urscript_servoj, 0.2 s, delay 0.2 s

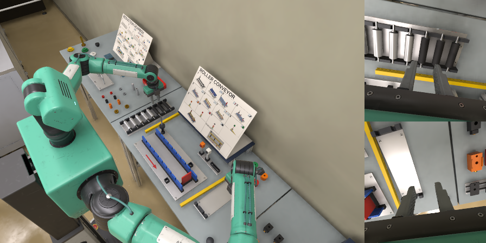R joints 82 68 -92 111 84 -83 -132, 517 -378 179, -1 -1 -100, -8 -100 1, 36. L joints 69 58 -83 97 77 -81 129, 585 358 115, 0 0 -100, 100 -2 0, 31. Torso joints 768. Base. Camera 79 -618 1217, 37 52 -77, 80 -60 -1
servoj([1.4316, 1.1886, -1.6095, 1.9386, 1.4617, -1.4463, -2.3008]) # right
rq_move(172) # right
servoj([1.2103, 1.0054, -1.4461, 1.6972, 1.3519, -1.4106, 2.2481]) # left
rq_move(184) # left
set_torso([0.768])
set_base([0.000, 0.000, 0.0000])

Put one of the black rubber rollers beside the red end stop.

servoj([1.4316, 1.1874, -1.6094, 1.9381, 1.4614, -1.4465, -2.2997]) # right
servoj([1.1965, 1.0073, -1.4492, 1.6950, 1.3437, -1.3960, 2.2460]) # left
set_base([0.000, 0.000, 0.0003])
